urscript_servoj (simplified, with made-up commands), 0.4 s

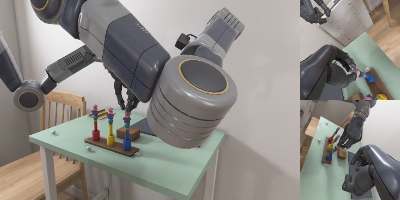R joints 95 61 -76 104 107 -88 -62, 360 -302 242, 6 16 -98, 34 92 17, 14, tips 17 27 106, 17 67 108, 6 44 74, -10 40 66, -21 39 59. L joints -25 32 -13 89 38 -93 -43, 380 -132 169, 0 -3 -100, 4 100 -3, 8, tips 17 -34 124, 24 -58 126, 6 -57 125, -10 -42 56, -22 -41 51. Torso joints 649. Base. Camera -215 -558 391, 84 47 -26, 49 -87 2
right: servoj([1.6535, 1.0670, -1.3208, 1.8227, 1.8606, -1.5363, -1.0744])
right: rq_move(219)
right: set_thumb([0.017, 0.027, 0.106])
right: set_index([0.017, 0.067, 0.108])
right: set_middle([0.006, 0.044, 0.074])
right: set_ring([-0.010, 0.040, 0.066])
right: set_little([-0.021, 0.039, 0.059])
left: servoj([-0.4406, 0.5567, -0.2308, 1.5619, 0.6569, -1.6285, -0.7465])
left: rq_move(233)
left: set_thumb([0.017, -0.034, 0.124])
left: set_index([0.024, -0.058, 0.126])
left: set_middle([0.006, -0.057, 0.125])
left: set_ring([-0.010, -0.042, 0.056])
left: set_little([-0.022, -0.041, 0.051])
set_torso([0.649])
set_base([0.000, 0.000, 0.0000])

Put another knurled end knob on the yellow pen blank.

right: servoj([1.6519, 1.0670, -1.3208, 1.8195, 1.8606, -1.5364, -1.0759])
right: rq_move(218)
right: set_ring([-0.010, 0.040, 0.065])
right: set_little([-0.021, 0.039, 0.060])
left: servoj([-0.6303, 0.4079, -0.2752, 1.7850, -0.0062, -1.5103, 0.1709])
left: rq_move(216)
left: set_thumb([0.017, -0.032, 0.124])
left: set_index([0.024, -0.061, 0.126])
left: set_middle([0.006, -0.060, 0.125])
left: set_little([-0.021, -0.040, 0.052])
set_base([0.000, 0.000, -0.0001])
